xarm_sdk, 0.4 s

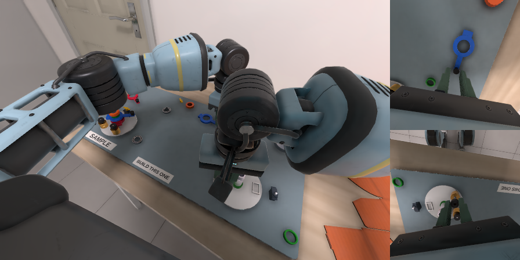R 390 30 79, -1 0 -100, -22 98 0, 18. L 613 95 42, -2 -2 -100, 98 -21 -2, 22. Base. Head 22 47. Camera 217 30 413, 63 26 -73, 38 -93 0
right.set_servo_cartesian([389.6, 29.5, 79.4, 180.0, -0.3, -167.6])
right.set_gripper_position(143)
left.set_servo_cartesian([613.5, 95.3, 41.7, -178.9, 1.2, 77.9])
left.set_gripper_position(173)
base.move(0.0, 0.0, 0.0)
head.move(22.1, 47.0)

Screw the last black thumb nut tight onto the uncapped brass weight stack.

right.set_servo_cartesian([389.5, 29.6, 79.2, 180.0, -0.4, -167.6])
right.set_gripper_position(70)
left.set_servo_cartesian([566.4, 57.8, 78.8, -164.0, 11.5, 98.8])
left.set_gripper_position(3)
base.move(-0.1, 0.1, 0.0)
head.move(22.0, 47.1)
